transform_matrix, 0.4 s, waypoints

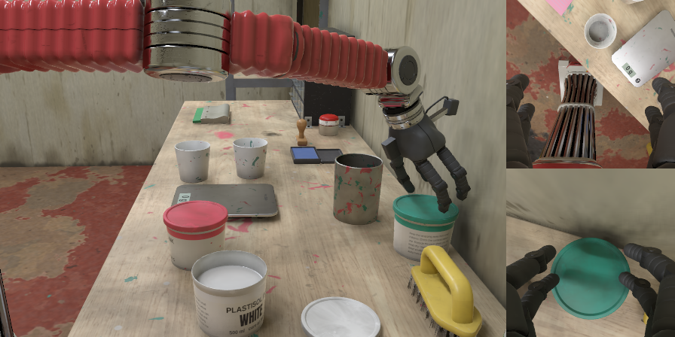R 618 -691 115, 43 -22 -88, -45 -89 0, 72, tips 18 -44 147, 18 43 147, -18 41 148, -18 -46 147. L 497 -87 317, 0 0 -100, 0 -100 0, 126, tips 18 74 147, 18 -74 147, -18 -74 147, -18 74 147. Camera -166 -1009 436, 68 65 -34, 69 -73 0
right matrix: 0.780 -0.455 0.429 0.618 -0.399 -0.890 -0.219 -0.691 0.481 -0.001 -0.876 0.115; gripper: 0.072; thumb: 0.018 -0.044 0.147; index: 0.018 0.043 0.147; middle: -0.018 0.041 0.148; ring: -0.018 -0.046 0.147
left matrix: 1.000 0.000 -0.002 0.497 0.000 -1.000 0.000 -0.087 -0.002 0.000 -1.000 0.317; gripper: 0.126; thumb: 0.018 0.074 0.147; index: 0.018 -0.074 0.147; middle: -0.018 -0.074 0.147; ring: -0.018 0.074 0.147

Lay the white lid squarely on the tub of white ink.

right matrix: 0.774 -0.463 0.431 0.618 -0.404 -0.886 -0.228 -0.691 0.487 0.002 -0.873 0.116; index: 0.018 0.044 0.147; middle: -0.018 0.043 0.147; ring: -0.018 -0.044 0.146
left matrix: 1.000 0.000 -0.001 0.497 0.000 -1.000 0.000 -0.087 -0.001 0.000 -1.000 0.318
